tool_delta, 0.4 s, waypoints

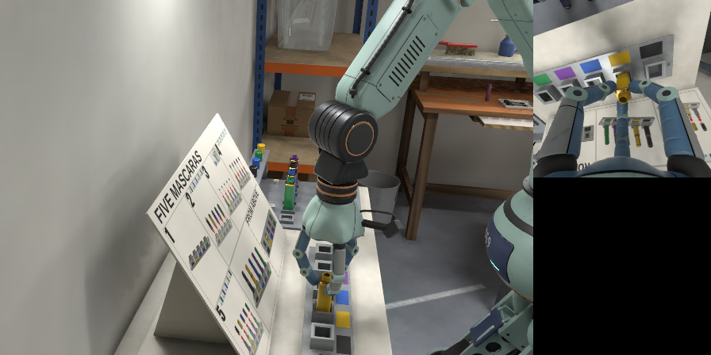R 116 483 692, 0 100 0, -78 0 -62, 22, tips 0 -18 147, 16 10 146, -17 10 146. Base. Camera 559, 2 41 91, 100 -4 0

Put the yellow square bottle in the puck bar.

R500500500500500500516t500491499i506503500m494503500 B500500500
